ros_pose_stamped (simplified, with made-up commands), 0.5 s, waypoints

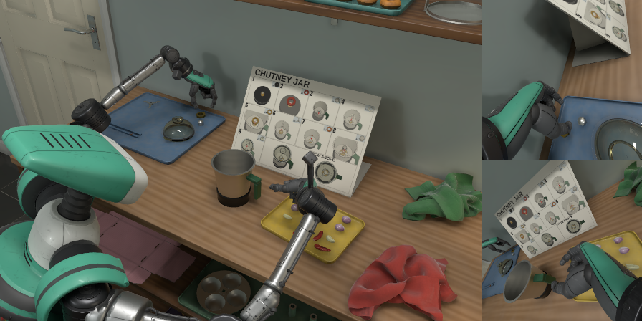R 664 -101 131, -35 85 -41, 93 25 -28, 23, tips 15 20 125, 15 73 126, 7 43 74, -10 40 66, -22 39 60. L 683 473 82, 1 4 -100, -95 32 0, 26, tips 14 -19 124, 15 -75 126, 6 -43 74, -10 -40 66, -21 -39 59. Base. Camera 160 -889 878, 36 73 -58, 90 -44 0
right_pose: {position: {x: 0.6642, y: -0.1005, z: 0.1306}, orientation: {x: -0.569, y: -0.617, z: -0.230, w: 0.493}}
right_gripper: {position: 0.0232}
right_thumb: {thumb_x: 0.0153, thumb_y: 0.0201, thumb_z: 0.1247}
right_index: {index_x: 0.0153, index_y: 0.0734, index_z: 0.1257}
right_middle: {middle_x: 0.0066, middle_y: 0.0431, middle_z: 0.0744}
right_ring: {ring_x: -0.0099, ring_y: 0.0403, ring_z: 0.0665}
right_little: {little_x: -0.0217, little_y: 0.0391, little_z: 0.0600}
left_pose: {position: {x: 0.6835, y: 0.4725, z: 0.0816}, orientation: {x: -0.582, y: 0.813, z: 0.013, w: 0.017}}
left_gripper: {position: 0.0256}
left_thumb: {thumb_x: 0.0145, thumb_y: -0.0187, thumb_z: 0.1245}
left_index: {index_x: 0.0151, index_y: -0.0753, index_z: 0.1257}
left_middle: {middle_x: 0.0062, middle_y: -0.0433, middle_z: 0.0741}
left_ring: {ring_x: -0.0098, ring_y: -0.0403, ring_z: 0.0656}
left_little: {little_x: -0.0211, little_y: -0.0389, little_z: 0.0594}
base: {forward: 0.0000, left: 0.0000, turn_left: 0.000}

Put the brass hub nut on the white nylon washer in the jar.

right_pose: {position: {x: 0.6638, y: -0.1007, z: 0.1306}, orientation: {x: -0.568, y: -0.617, z: -0.230, w: 0.494}}
right_gripper: {position: 0.0233}
right_thumb: {thumb_x: 0.0154, thumb_y: 0.0199, thumb_z: 0.1247}
right_index: {index_x: 0.0153, index_y: 0.0735, index_z: 0.1257}
right_middle: {middle_x: 0.0066, middle_y: 0.0431, middle_z: 0.0745}
right_little: {little_x: -0.0217, little_y: 0.0397, little_z: 0.0593}
left_pose: {position: {x: 0.6952, y: 0.5384, z: 0.0482}, orientation: {x: -0.552, y: 0.834, z: 0.013, w: 0.021}}
left_gripper: {position: 0.0260}
left_thumb: {thumb_x: 0.0147, thumb_y: -0.0189, thumb_z: 0.1245}
left_index: {index_x: 0.0151, index_y: -0.0751, index_z: 0.1257}
left_middle: {middle_x: 0.0062, middle_y: -0.0435, middle_z: 0.0736}
left_little: {little_x: -0.0209, little_y: -0.0389, little_z: 0.0595}
base: {forward: -0.0002, left: 0.0000, turn_left: 0.000}
